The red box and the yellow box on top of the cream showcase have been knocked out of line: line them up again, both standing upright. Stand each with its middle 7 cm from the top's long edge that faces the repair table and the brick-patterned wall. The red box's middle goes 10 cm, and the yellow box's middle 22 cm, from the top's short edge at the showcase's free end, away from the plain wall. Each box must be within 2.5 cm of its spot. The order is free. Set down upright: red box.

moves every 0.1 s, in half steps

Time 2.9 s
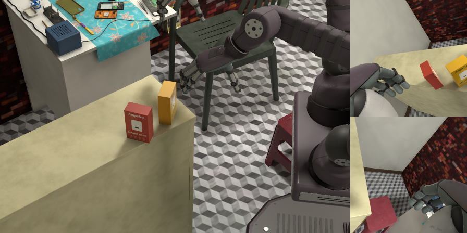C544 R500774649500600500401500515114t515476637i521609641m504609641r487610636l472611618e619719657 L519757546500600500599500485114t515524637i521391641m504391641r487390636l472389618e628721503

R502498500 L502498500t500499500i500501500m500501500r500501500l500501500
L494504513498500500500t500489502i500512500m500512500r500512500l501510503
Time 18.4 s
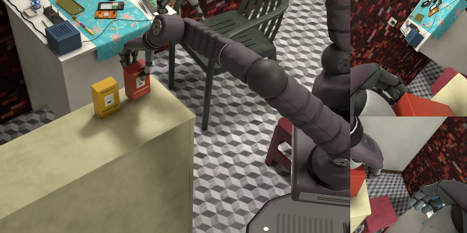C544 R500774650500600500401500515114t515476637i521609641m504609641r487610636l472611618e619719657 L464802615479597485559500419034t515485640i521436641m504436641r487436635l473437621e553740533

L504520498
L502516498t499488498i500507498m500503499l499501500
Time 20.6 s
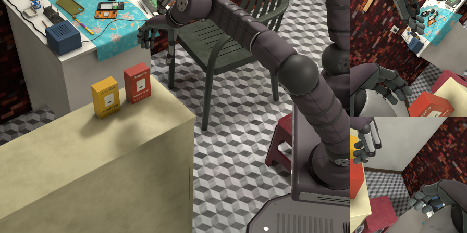C544 R500774649500600500401500515114t515476637i521609641m504609641r487610636l472611618e619719657 L483775605478596484557500418084t515508640i521409641m504409641r487408636l473405621e570727522

L511496495
hold
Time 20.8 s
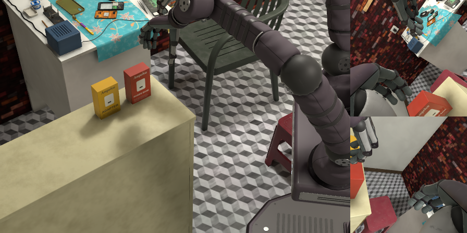C544 R500774650500600500401500515114t515476637i521609641m504609641r487610636l472611618e619719657 L484774604478596484557499418084t515508640i521409641m504409641r487408636l473405621e571727522

hold
hold
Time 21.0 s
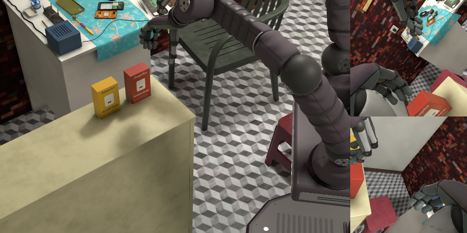C544 R500774650500600500401500515114t515476637i521609641m504609641r487610636l472611618e619719657 L484774604479596484557499418084t515508640i521409641m504409641r487408636l473405621e571727522

hold
hold
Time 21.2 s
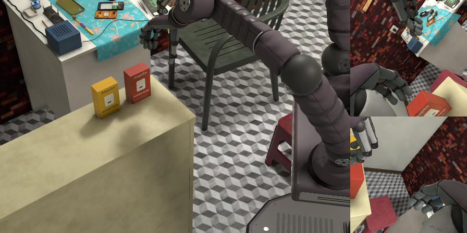C544 R500774650500600500401500515114t515476637i521609641m504609641r487610636l472611618e619719657 L484774604479596484557499418084t515508640i521409641m504409641r487408636l473405621e571727522

hold
hold
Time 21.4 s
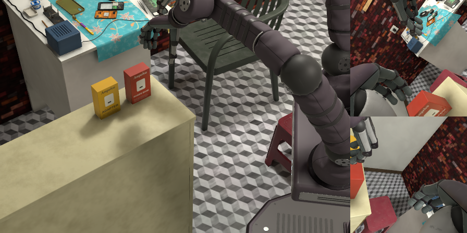C544 R500774650500600500401500515114t515476637i521609641m504609641r487610636l472611618e619719657 L484774604479596484557499418084t515508640i521409641m504409641r487408636l473405621e571727522

done
